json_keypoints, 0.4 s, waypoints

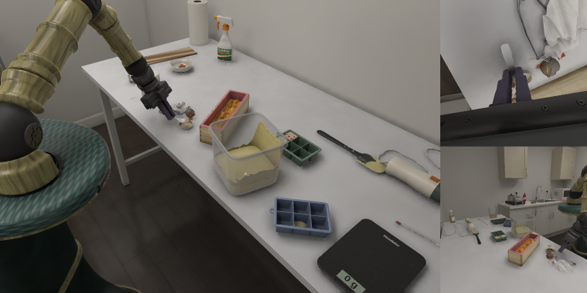R 220 547 36, 46 -1 -89, 41 89 20, 8. Camera 521 -448 709, -9 77 -63, 99 11 0
{"arm": {"points": [164.7, 547.8, 142.6, 214.3, 534.4, 33.3, 225.7, 559.3, 39.0]}}

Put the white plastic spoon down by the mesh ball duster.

{"arm": {"points": [161.9, 550.9, 126.5, 212.4, 539.3, 17.5, 222.6, 561.7, 22.7]}}
